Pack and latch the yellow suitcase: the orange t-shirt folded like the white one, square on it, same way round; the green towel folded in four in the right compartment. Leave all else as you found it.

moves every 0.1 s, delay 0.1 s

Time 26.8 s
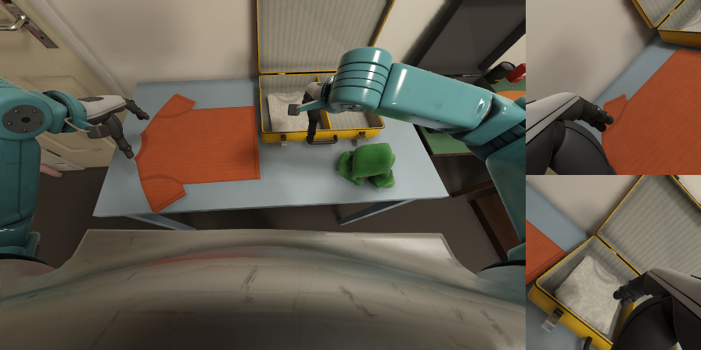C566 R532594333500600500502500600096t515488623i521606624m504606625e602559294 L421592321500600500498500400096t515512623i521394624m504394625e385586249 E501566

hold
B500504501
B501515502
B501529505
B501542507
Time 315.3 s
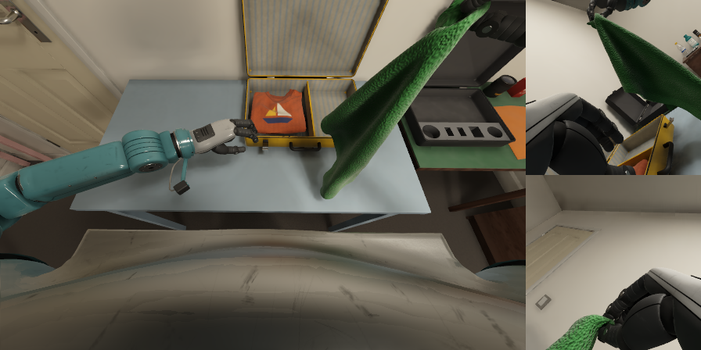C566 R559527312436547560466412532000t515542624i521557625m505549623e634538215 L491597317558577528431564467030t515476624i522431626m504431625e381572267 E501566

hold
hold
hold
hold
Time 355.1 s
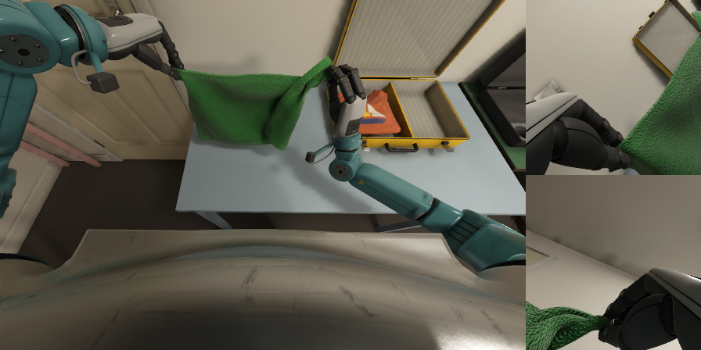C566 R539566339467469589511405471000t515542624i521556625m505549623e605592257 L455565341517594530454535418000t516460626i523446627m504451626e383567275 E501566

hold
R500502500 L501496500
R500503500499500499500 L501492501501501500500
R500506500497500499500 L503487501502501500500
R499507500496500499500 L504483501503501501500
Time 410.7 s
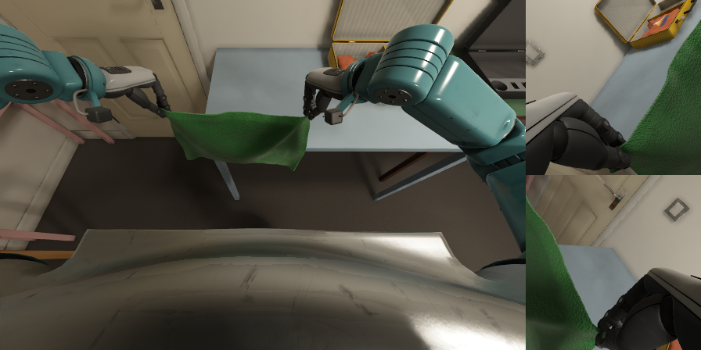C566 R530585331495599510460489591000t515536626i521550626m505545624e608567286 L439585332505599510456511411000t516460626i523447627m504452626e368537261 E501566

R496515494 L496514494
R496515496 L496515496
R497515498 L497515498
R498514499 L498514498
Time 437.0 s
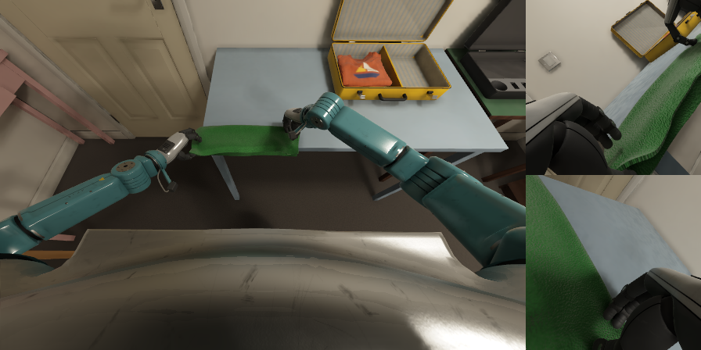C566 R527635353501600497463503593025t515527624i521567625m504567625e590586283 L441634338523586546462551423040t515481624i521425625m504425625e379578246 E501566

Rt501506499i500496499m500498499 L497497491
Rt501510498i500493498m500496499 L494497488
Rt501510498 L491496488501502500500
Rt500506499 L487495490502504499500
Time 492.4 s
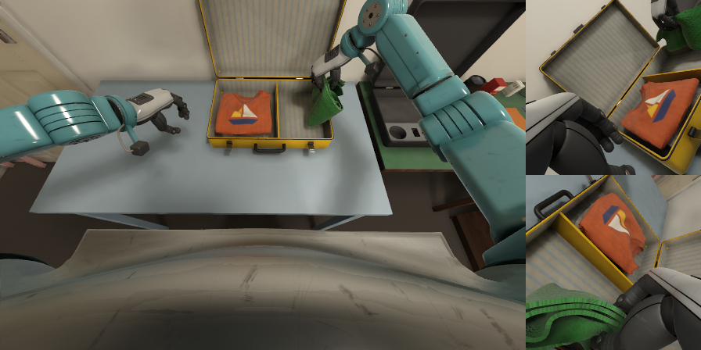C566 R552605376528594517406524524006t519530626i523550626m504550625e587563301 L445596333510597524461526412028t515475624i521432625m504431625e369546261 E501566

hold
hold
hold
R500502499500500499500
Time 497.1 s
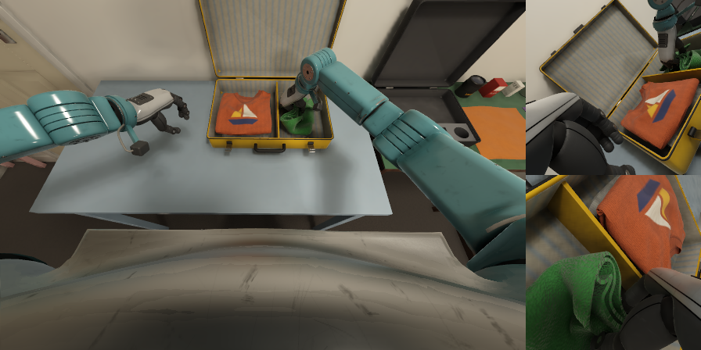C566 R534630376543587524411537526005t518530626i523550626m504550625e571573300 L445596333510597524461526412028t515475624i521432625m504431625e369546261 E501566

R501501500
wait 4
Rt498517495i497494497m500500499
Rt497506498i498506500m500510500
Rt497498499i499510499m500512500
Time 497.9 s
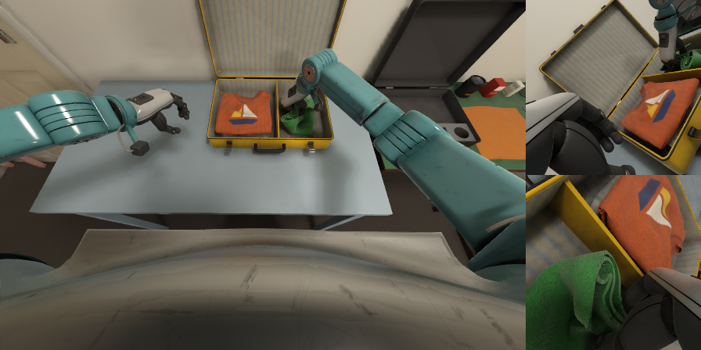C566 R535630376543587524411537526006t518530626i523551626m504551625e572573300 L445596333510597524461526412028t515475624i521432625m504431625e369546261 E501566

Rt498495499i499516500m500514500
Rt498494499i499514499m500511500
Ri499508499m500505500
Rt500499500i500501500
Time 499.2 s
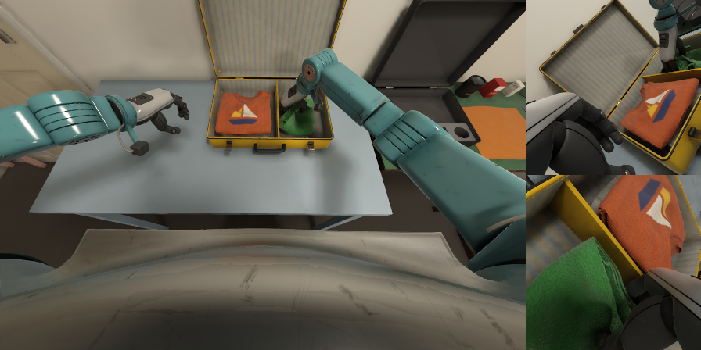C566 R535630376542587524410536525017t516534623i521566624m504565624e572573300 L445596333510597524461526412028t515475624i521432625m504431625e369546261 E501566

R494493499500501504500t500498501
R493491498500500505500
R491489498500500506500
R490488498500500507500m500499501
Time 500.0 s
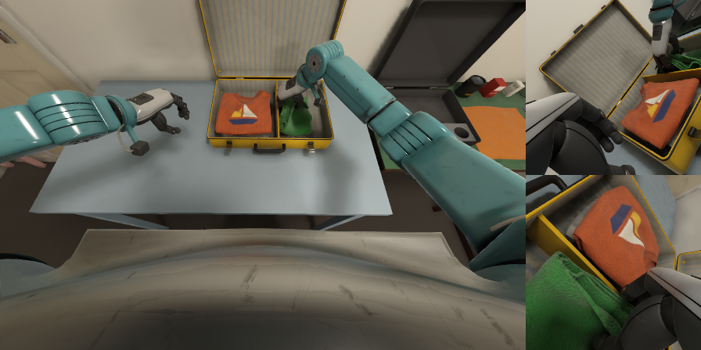C566 R528623375529592525406523526020t515531624i521567625m504565626e574573300 L445596333510597524461526412028t515475624i521432625m504431625e369546261 E501566

R497483495500500508500
R498483494500500507500
R498483494500500506500
R499484494500500506500
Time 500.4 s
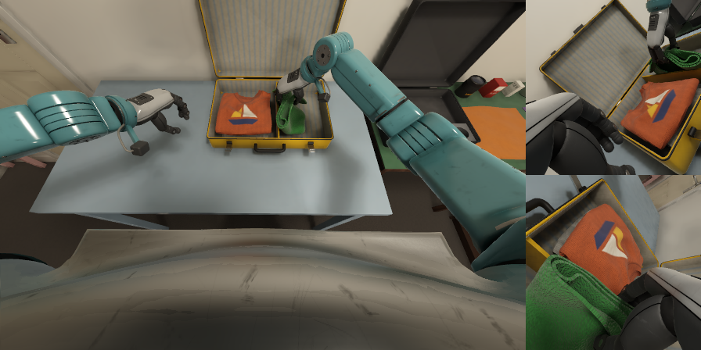C566 R526615373520595525404513526020t515531624i521567625m504565626e578573298 L445596333510597524461526412028t515475624i521432625m504431625e369547261 E501566

R500484494500500507500
R501483494500500507500
R502483494500500508500
R504483494499500508500
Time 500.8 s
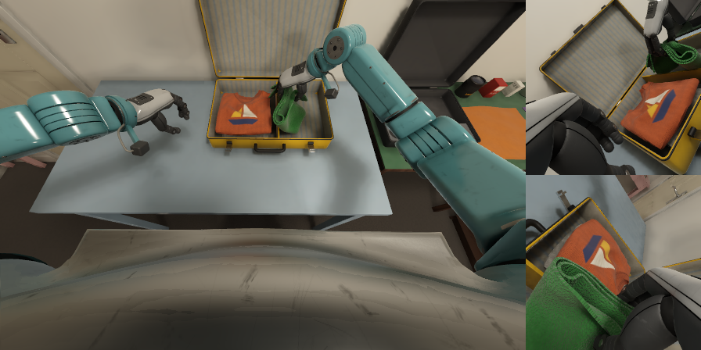C566 R525609370511596525403504526020t515531624i521567625m504565626e583573297 L445596333510597524461526412028t515475624i521432625m504431625e369547261 E501566

R507485494499500507500
R509485494500500507500
R510487495500500507500
R509489495500500506500
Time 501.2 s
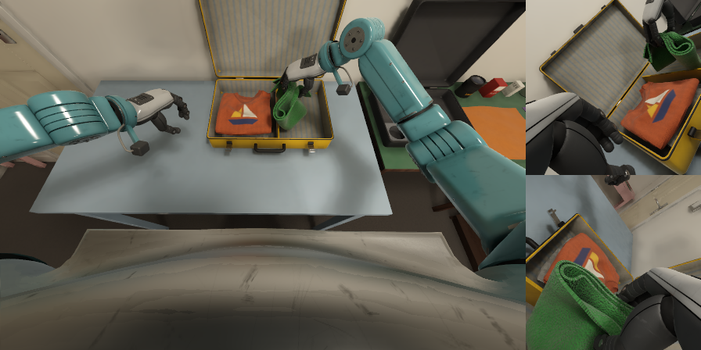C566 R527602368500597525404494526020t516531624i521567625m504565626e588574294 L445596333510597524461526412028t515475624i521432625m504431625e369547261 E501566

R507493497500500504500
R505495498500500503500
hold
hold
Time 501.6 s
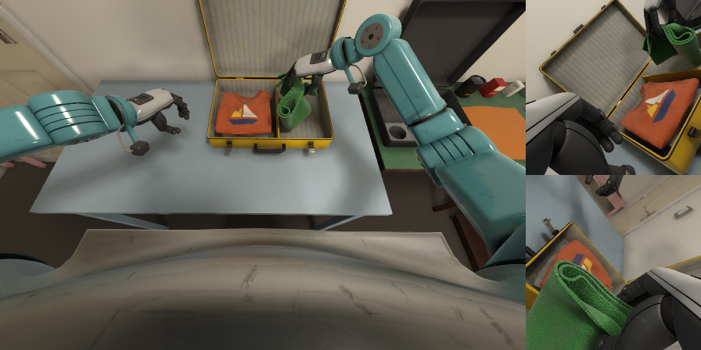C566 R530598366494597525404487526020t516531624i521567625m504565626e591575292 L445596333510597524461526412028t515475624i521432625m504431625e369546261 E501566

hold
hold
hold
hold
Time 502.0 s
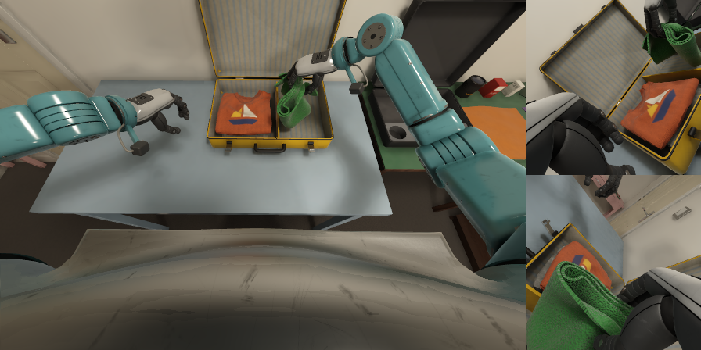C566 R530598366493597525404487526020t516531624i521567625m504565626e591575292 L445596333510597524461526412028t515475624i521432625m504431625e369547261 E501566

hold
hold
hold
hold
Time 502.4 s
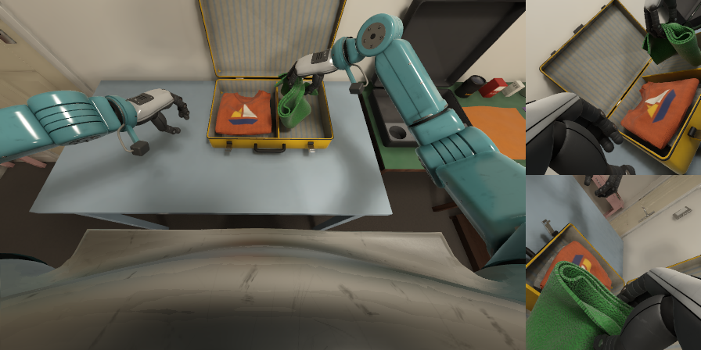C566 R530598366493597525404487526020t516531624i521567625m504565626e591575292 L445596333510597524461526412028t515475624i521432625m504431625e369547261 E501566

hold
hold
hold
hold
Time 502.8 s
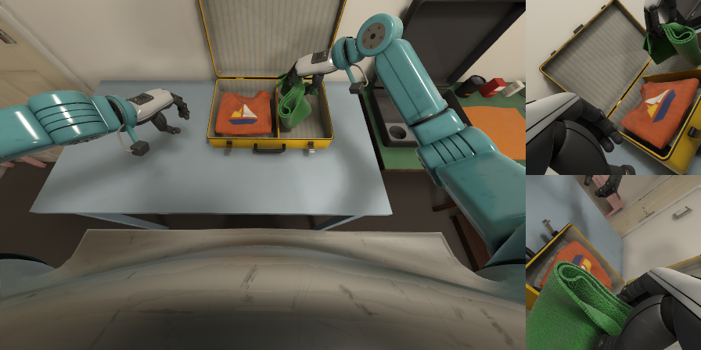C566 R530598366493597525404487526020t516531624i521567625m504565626e591575292 L445596333510597524461526412028t515475624i521432625m504431625e369547261 E501566

hold
hold
hold
hold
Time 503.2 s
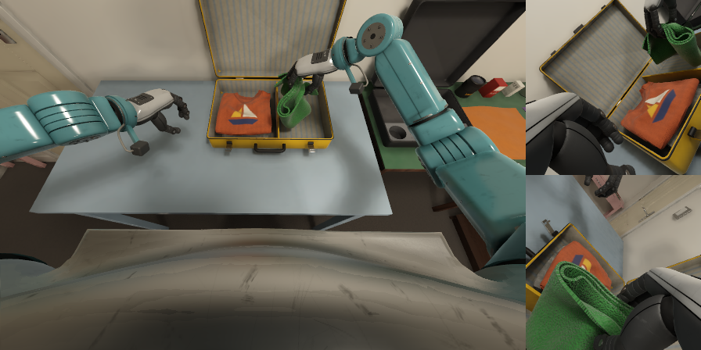C566 R530598366493597525404487526020t516531624i521567625m504565626e591575292 L445596333510597524461526412028t515475624i521432625m504431625e369547261 E501566

hold
hold
Rt500504499i500497499m500498499
Rt500508498i500495499m500497499
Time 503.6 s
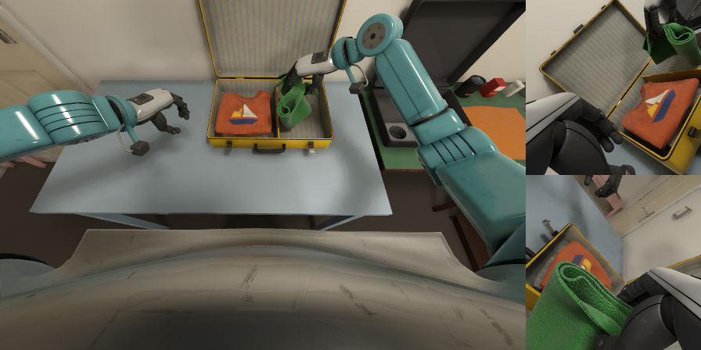C566 R530598366493597525404487526020t516531624i521567625m504565626e591575292 L445596333510597524461526412028t515475624i521432625m504431625e369547261 E501566

Rt501512496i500492498m500496498
Rm500496499
Rt501508498m500497499
hold
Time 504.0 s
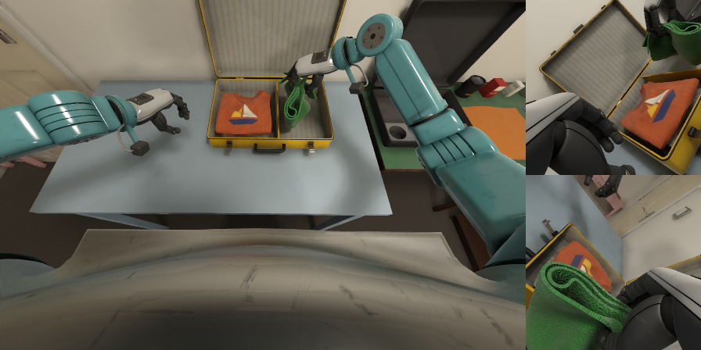C566 R530598366493597525404487526010t516537622i521562624m504562624e591575292 L445596333510597524461526412028t515475624i521432625m504431625e369547261 E501566

hold
Rt500508498i500495499m500497499
R501500500500500499500
R503501501500500498500
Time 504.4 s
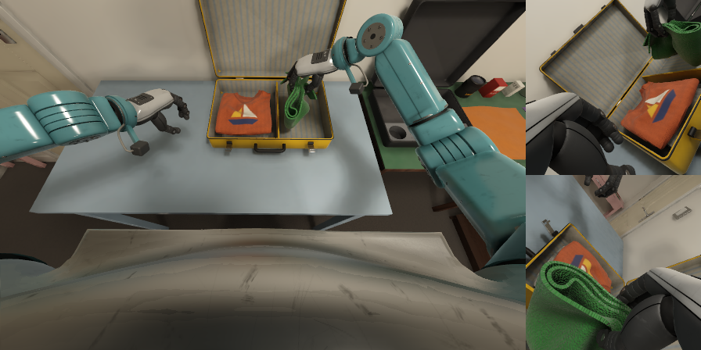C566 R530598366493597525404487526009t516538623i521562624m504562625e591575292 L445596333510597524461526412028t515475624i521432625m504431625e369547261 E501566

R506502503500500496500t500508497m500496499
R509502504500500495500i499494499
R512503505500500494500
R513504505500500492500t500509497
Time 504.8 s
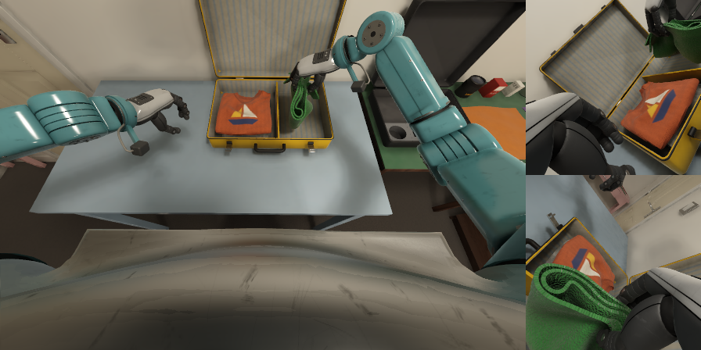C566 R533599368499597525404492526009t516537623i521561625m504561625e592573293 L445596333510597524461526412028t515475624i521432625m504431625e369547261 E501566

R514505506500500491500m500496499
R513506506500500490500
R513507506500500490500i500494498
R512507506500500490500t501510497
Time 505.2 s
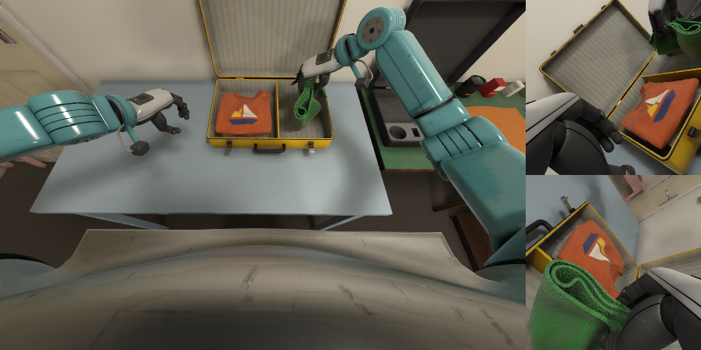C566 R540602370511596525404505526009t516537623i521561625m504560625e592571294 L445596333510597524461526412028t515475624i521432625m504431625e369547261 E501566

R512507507500500490500
R512508507499500490500
R511508507498500491500
R511509507497500491500
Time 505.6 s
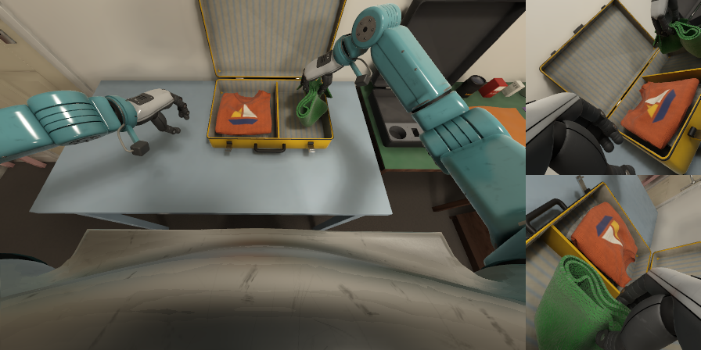C566 R545605373525594524405518526009t516537624i521561624m504560625e590568297 L445596333510597524461526412028t515475624i521432625m504431625e369547261 E501566

R510510507497499491500
R507511506498499490500
R502510504499500490500
R495509501500500490500
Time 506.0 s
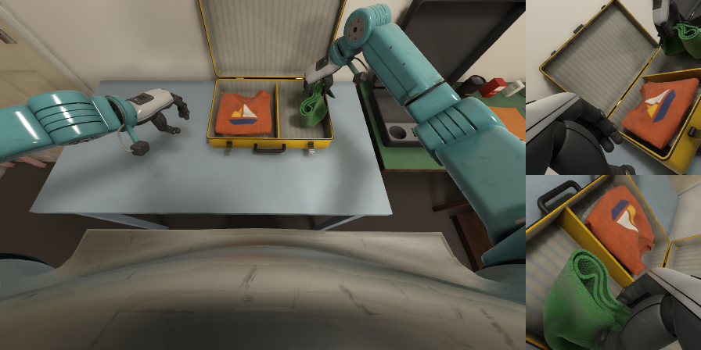C566 R549609375537591521408532524009t516537624i521560624m504560625e586566300 L445596333510597524461526412028t515475624i521432625m504431625e369547261 E501566

R489507500502500491500
R484506500503500492500
R482505501502500494500
R482504501502500494500
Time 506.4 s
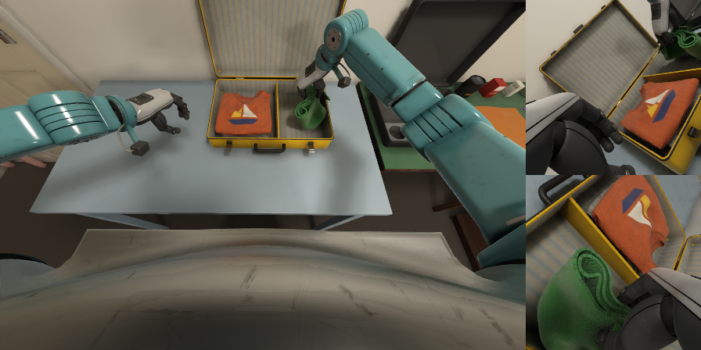C566 R545612376548585523413542525008t516537624i521560624m504560625e581566302 L445596333510597524461526412028t515475624i521432625m504431625e369547261 E501566

R483504501502500495500
R483505500501500496500
R482505500500500497500
R483505501500500497500
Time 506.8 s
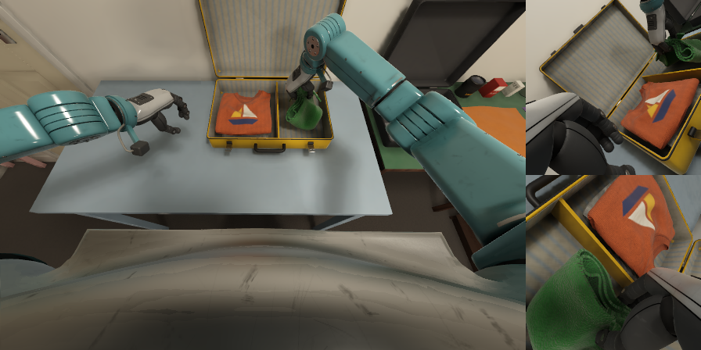C566 R537614376554581524416548526008t516537624i521560624m504560625e573565304 L445596333510597524461526412028t515475624i521432625m504431625e369547261 E501566

R483505501
R483505500500500499500
R484506500500500498500
R485507501
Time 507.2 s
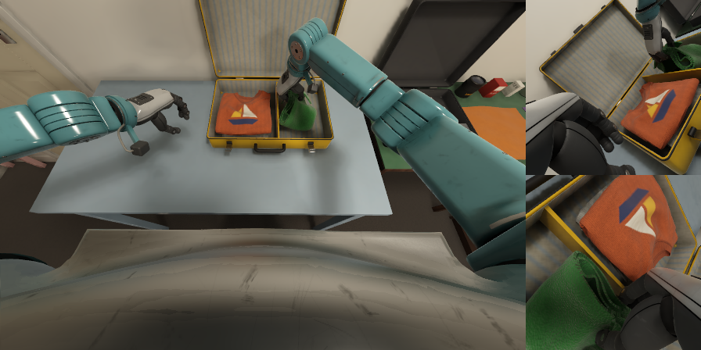C566 R531616376555580524417550526008t516537624i521560624m504560625e567565305 L445596333510597524461526412028t515475624i521432625m504431625e369547261 E501566

R489509501
R495511500
R499511500500499502500
R500508500
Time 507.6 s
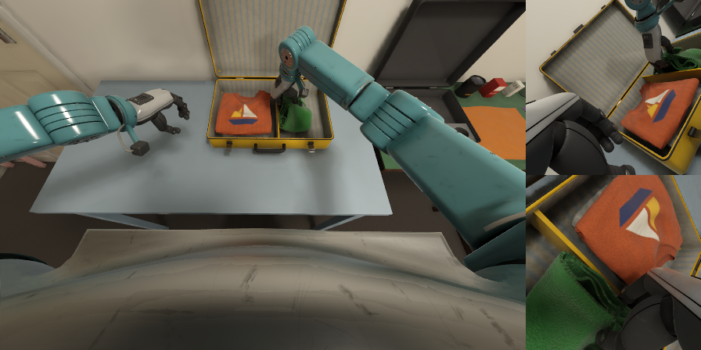C566 R527620376556579524418551525008t516537624i521560624m504560625e562566305 L445596333510597524461526412028t515475624i521432625m504431625e369547261 E501566

R501505500
hold
R500501500
hold
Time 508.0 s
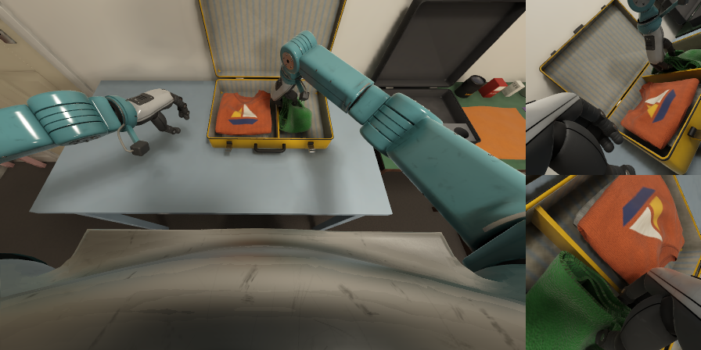C566 R527622377555580524417549525008t516537624i521560624m504560625e562567304 L445596333510597524461526412028t515475624i521432625m504431625e369547261 E501566

hold
R500501500500501501500
R501502500
R503503500500500501500
R505504499500500502500
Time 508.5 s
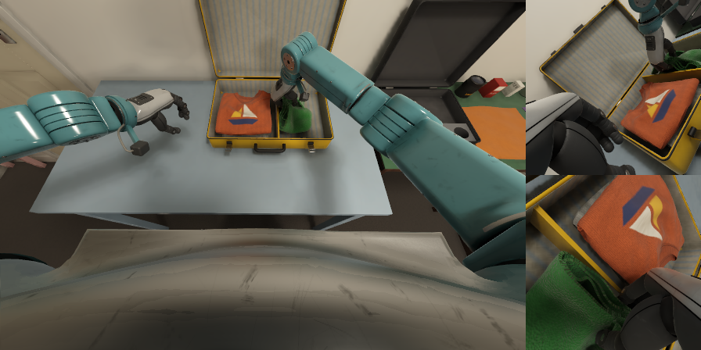C566 R527622377554581524416548526008t516537624i521560624m504560625e563567304 L445596333510597524461526412028t515475624i521432625m504431625e369547261 E501566

R506506499500500502500
R507507500500500502500
R506506500500500503500
R507506500500500503500
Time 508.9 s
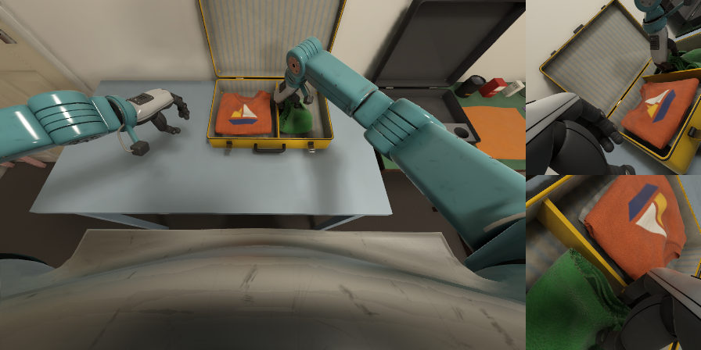C566 R530625376551582524415546525008t516537624i521560624m504560625e565569303 L445596333510597524461526412028t515475624i521432625m504431625e369547261 E501566

R508506499500500504500
R508506499500500504500
R508506500500500505500
R508505500500500506500
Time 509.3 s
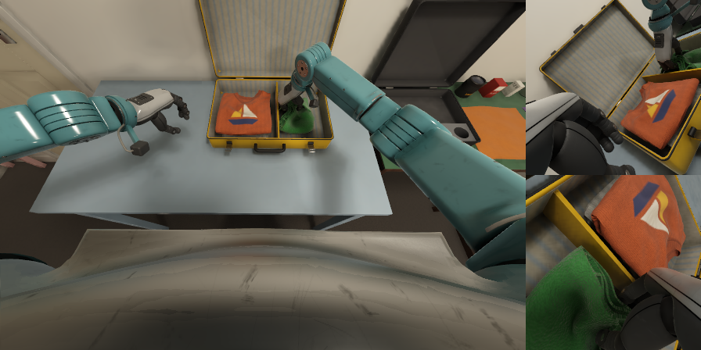C566 R533627376546585524412541526008t516537624i521560624m504560625e569571302 L445596333510597524461526412028t515475624i521432625m504431625e369547261 E501566

R507504500500500506500
R507504499500500505500
R505503499500500504500t500510497
R504502500
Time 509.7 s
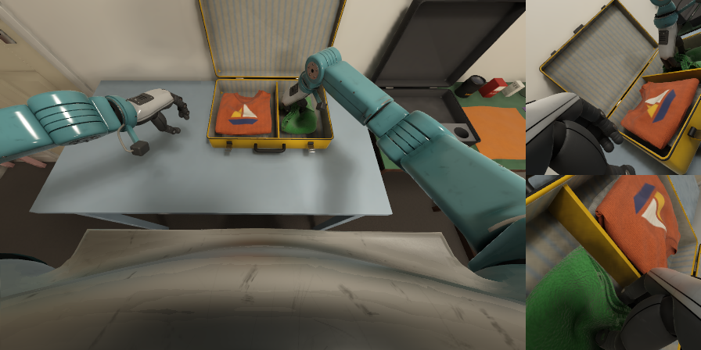C566 R535629376539589524409533525008t516537623i521561624m504560625e573573300 L445596333510597524461526412028t515475624i521432625m504431625e369547261 E501566

R502501500500500501500
Rm501496499
Rt500510497
hold
Ri500494498m500496498
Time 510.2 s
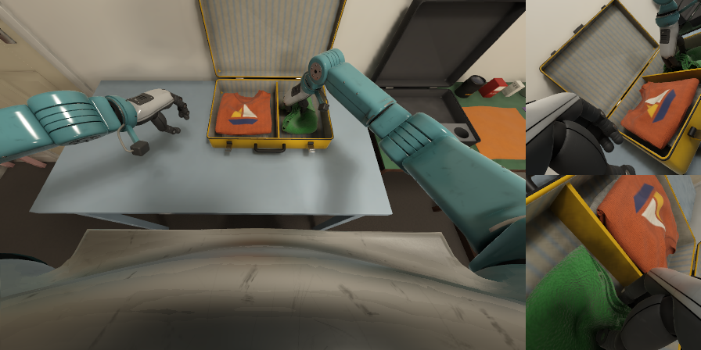C566 R536630376538589524409532526008t516538624i521561625m504560625e575573299 L445596333510597524461526412028t515475624i521432625m504431625e369547261 E501566

Rt500507498i500496499m500498499
Rt499494500i500506501m500507500
Rt499480501i500516501m500517500
Rt499476501i500519501m500518500
Rt500480500i500514500m500514500
Rt500490500
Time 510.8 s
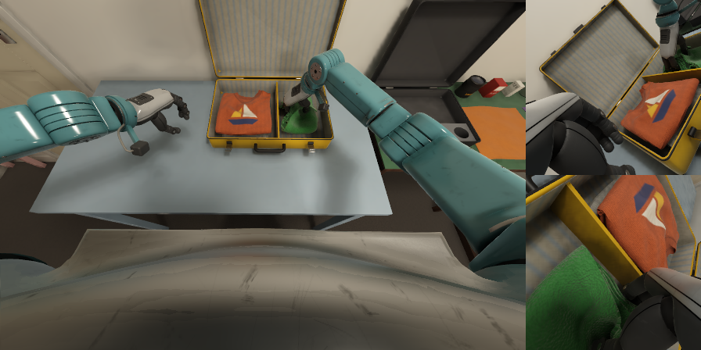C566 R536630376538589524409532526038t515522625i521575626m504575625e574573299 L445596333510597524461526412028t515475624i521432625m504431625e369547261 E501566

Rm500502500
Rt500499500
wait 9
R500499500500500501500
R500498500
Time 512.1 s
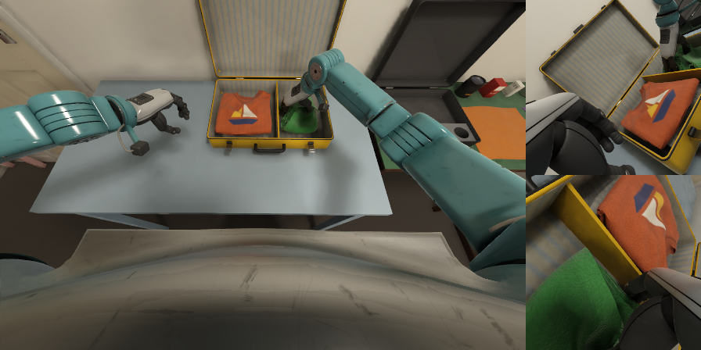C566 R536630376538589524409532526054t515512624i521582626m504581625e574573299 L445596333510597524461526412028t515475624i521432625m504431625e369547261 E501566

R500497499500500501500
R499496499500500502500
R499495499500500502500
R500495499500500502500
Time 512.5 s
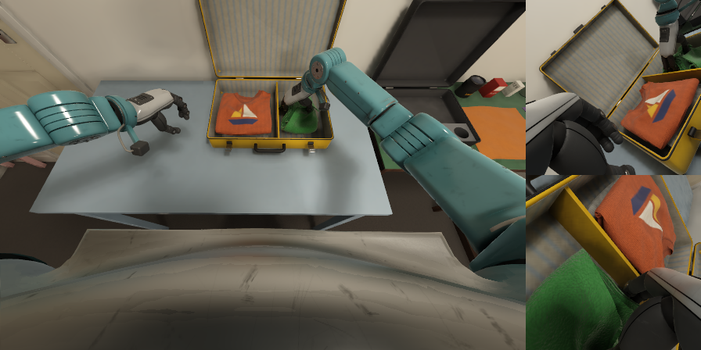C566 R536628376536590524408530526054t515512624i521582626m504581625e575573299 L445596333510597524461526412028t515475624i521432625m504431625e369547261 E501566

R500496499500500502500
R500497499500500502500
R499497500
R499498500
